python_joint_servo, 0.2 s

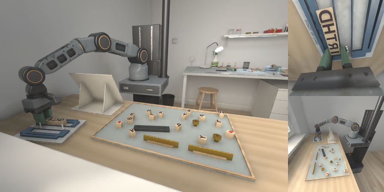R joints 20 69 49 0 62 -121, 641 -216 32, 0 -1 -100, 98 18 0, 26. Torso joints 458. Base. Camera 996 361 312, -89 -31 -33, -32 95 -1
arm.servo_j([0.354, 1.196, 0.857, -0.006, 1.086, -2.106])
arm.gripper.move(0.026)
torso.move(0.458)
base.move(0.000, 0.000, 0.000)

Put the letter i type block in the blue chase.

arm.servo_j([0.353, 1.196, 0.856, -0.007, 1.086, -2.105])
arm.gripper.move(0.038)
